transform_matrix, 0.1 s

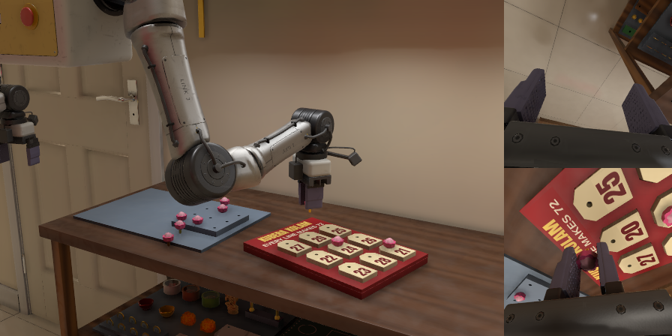R 313 -444 96, 0 1 -100, -63 -78 -1, 23. L 180 400 118, 0 0 -100, 22 -98 0, 94. Camera -797 -981 499, 82 51 -26, 53 -85 -1
right matrix: 0.780 -0.626 0.003 0.313 -0.626 -0.780 0.006 -0.444 -0.001 -0.007 -1.000 0.096; gripper: 0.023
left matrix: 0.977 0.215 0.003 0.180 0.215 -0.977 -0.003 0.400 0.002 0.003 -1.000 0.118; gripper: 0.094

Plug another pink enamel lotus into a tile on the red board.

right matrix: 0.784 -0.620 0.002 0.290 -0.620 -0.784 -0.003 -0.491 0.004 0.001 -1.000 0.096; gripper: 0.013
left matrix: 0.976 0.216 0.003 0.180 0.216 -0.976 -0.002 0.400 0.003 0.003 -1.000 0.118
